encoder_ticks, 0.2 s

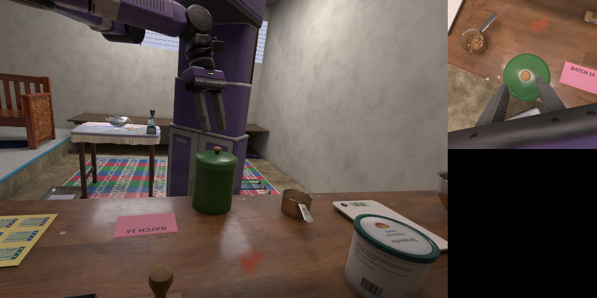R joints -21 89 -95 130 -116 80 -105, 392 468 212, 7 38 -92, 98 -19 0, 48. Torso joints 577. Camera 878 771 313, -85 -46 -26, -50 86 11
1806,3062,964,3528,729,2957,855,48,577

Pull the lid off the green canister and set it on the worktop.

1831,3060,954,3531,712,2921,798,48,577
